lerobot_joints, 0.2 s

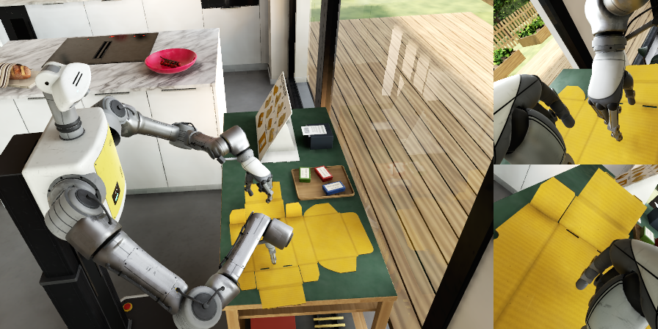R joints 43 34 -53 96 74 -60 -32, 600 -48 852, 0 1 -100, 7 100 1, 52, tips 11 3 134, 16 96 135, 6 47 80, -11 44 72. L joints 33 39 -39 124 45 -72 25, 578 83 991, -1 -14 -99, -73 67 -9, 39, tips 13 -13 128, 16 -89 130, 7 -47 81, -11 -44 71. Torso joints 808. Base. Camera 469 -966 1967, 5 79 -61, 99 -11 -5
{"right_j1.pos": 43.2, "right_j2.pos": 34.0, "right_j3.pos": -53.5, "right_j4.pos": 95.7, "right_j5.pos": 73.6, "right_j6.pos": -60.2, "right_j7.pos": -32.3, "right_grip.pos": 51, "right_thumb_x.pos": 10.8, "right_thumb_y.pos": 3.2, "right_thumb_z.pos": 134.0, "right_index_x.pos": 16.1, "right_index_y.pos": 96.4, "right_index_z.pos": 135.4, "right_middle_x.pos": 6.4, "right_middle_y.pos": 47.4, "right_middle_z.pos": 80.3, "right_ring_x.pos": -10.7, "right_ring_y.pos": 43.8, "right_ring_z.pos": 71.6, "left_j1.pos": 33.3, "left_j2.pos": 38.5, "left_j3.pos": -39.0, "left_j4.pos": 123.7, "left_j5.pos": 44.8, "left_j6.pos": -72.2, "left_j7.pos": 25.4, "left_grip.pos": 37, "left_thumb_x.pos": 13.0, "left_thumb_y.pos": -13.2, "left_thumb_z.pos": 127.9, "left_index_x.pos": 16.0, "left_index_y.pos": -89.0, "left_index_z.pos": 129.5, "left_middle_x.pos": 6.6, "left_middle_y.pos": -47.1, "left_middle_z.pos": 80.7, "left_ring_x.pos": -11.0, "left_ring_y.pos": -43.7, "left_ring_z.pos": 71.4, "t1.pos": 807.5, "forward.pos": 0.0, "left.pos": 0.0, "turn_left.pos": 0.0}

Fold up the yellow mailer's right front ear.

{"right_j1.pos": 40.2, "right_j2.pos": 37.1, "right_j3.pos": -51.6, "right_j4.pos": 101.0, "right_j5.pos": 69.9, "right_j6.pos": -59.0, "right_j7.pos": -24.3, "right_grip.pos": 40, "right_thumb_x.pos": 12.8, "right_thumb_y.pos": 11.2, "right_thumb_z.pos": 130.0, "right_index_x.pos": 16.1, "right_index_y.pos": 87.4, "right_index_z.pos": 128.5, "right_middle_x.pos": 6.4, "right_middle_y.pos": 47.5, "right_middle_z.pos": 80.7, "right_ring_x.pos": -10.7, "right_ring_y.pos": 43.7, "right_ring_z.pos": 71.5, "left_j1.pos": 35.6, "left_j2.pos": 39.5, "left_j3.pos": -40.2, "left_j4.pos": 120.8, "left_j5.pos": 51.2, "left_j6.pos": -69.2, "left_j7.pos": 16.6, "left_grip.pos": 51, "left_thumb_x.pos": 10.0, "left_thumb_y.pos": -1.2, "left_thumb_z.pos": 133.9, "left_index_x.pos": 16.0, "left_index_y.pos": -97.0, "left_index_z.pos": 135.5, "left_middle_x.pos": 6.6, "left_middle_y.pos": -46.9, "left_middle_z.pos": 81.0, "left_ring_x.pos": -11.0, "left_ring_y.pos": -43.8, "left_ring_z.pos": 71.4, "t1.pos": 808.0, "forward.pos": -0.2, "left.pos": -0.1, "turn_left.pos": 0.0}
